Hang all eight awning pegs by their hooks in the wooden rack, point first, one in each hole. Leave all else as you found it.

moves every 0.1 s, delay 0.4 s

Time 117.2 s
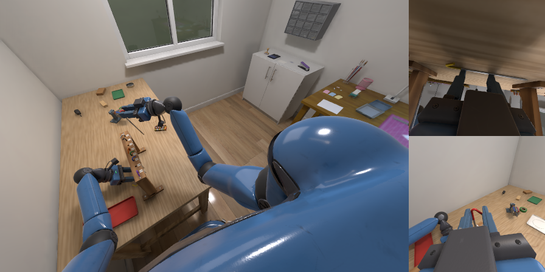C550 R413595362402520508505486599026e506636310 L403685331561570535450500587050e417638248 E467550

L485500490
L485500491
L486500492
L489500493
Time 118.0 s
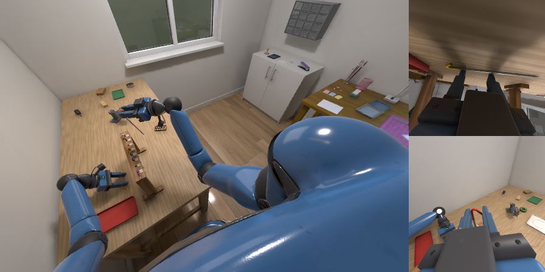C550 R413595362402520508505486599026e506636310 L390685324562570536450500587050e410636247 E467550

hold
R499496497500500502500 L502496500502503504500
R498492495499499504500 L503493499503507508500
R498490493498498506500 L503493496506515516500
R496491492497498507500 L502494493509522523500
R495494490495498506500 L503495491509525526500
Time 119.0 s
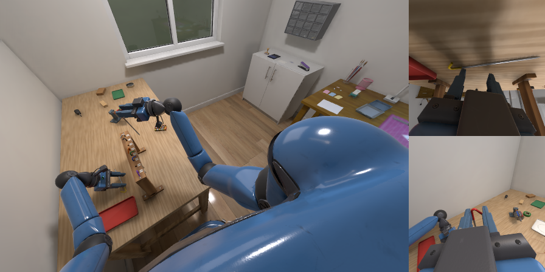C550 R411591359401511505504490599026e507637308 L391682321548583530477479595050e417640244 E467550

R494503492498498503500 L501488488502528526500
R494503492498499503500 L501486488499527525500
R495501493498499503500 L501486488498525523500
R496501496499499503500 L501491490498519517500
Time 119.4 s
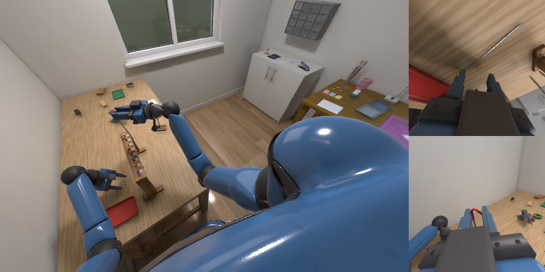C550 R408591355400506501501497600026e507638306 L391678317522595523529471591050e425645241 E467550

R497502497 L500496494498512510500
L499499497499505505500
L500500499
R500500500
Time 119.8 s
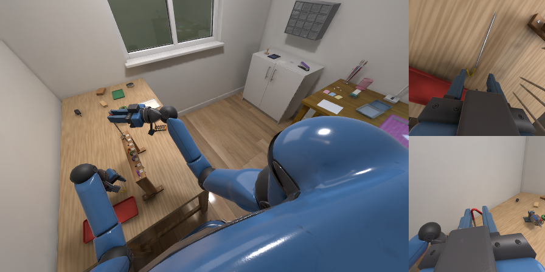C550 R406592352400501499499500600026e507639304 L391673311494598520569490572050e432648237 E467550

hold
hold
R499502501 L501509498496501498500
R499505503 L502519497493501496500
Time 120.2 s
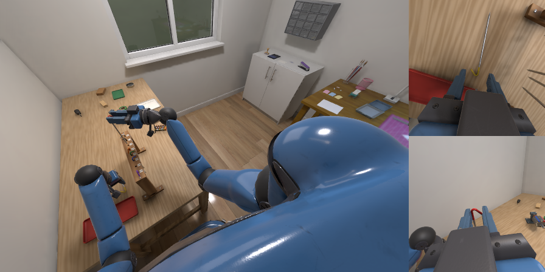C550 R405592351400500499499500600026e507639304 L391672310489598519574495567050e433648236 E467550

R499508503 L502527497490500494500
R499509501 L502531496489500493500
R500508500 L501525497491500495500
R500506499 L501515498495500497500
L501505499498500499500
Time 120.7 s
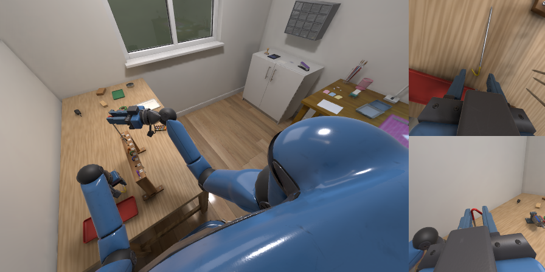C550 R405594352400500499499500600026e507639304 L392678309493599512575497566050e432647238 E467550

R501500499
hold
hold
R500508500 L500500500500500500460
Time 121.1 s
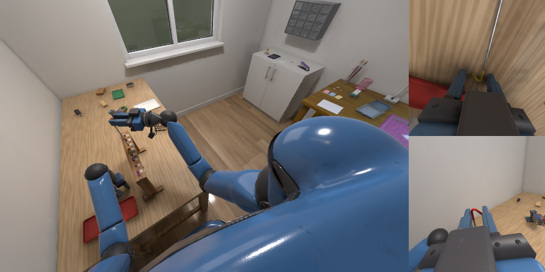C550 R405597352400500499499500600026e508640302 L392687308500600500575500567050e431646240 E467550

R500518499 L500500500500500499460
R500531499 L500500500500500500460
R501541499
R501545499 L501500500500500500462
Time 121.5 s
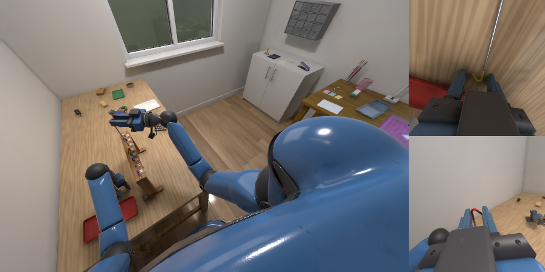C550 R405598352400500499499500600026e508641302 L392687308500600500575500567050e431646240 E467550

R501545499
R500543499
R500538499
R500526500
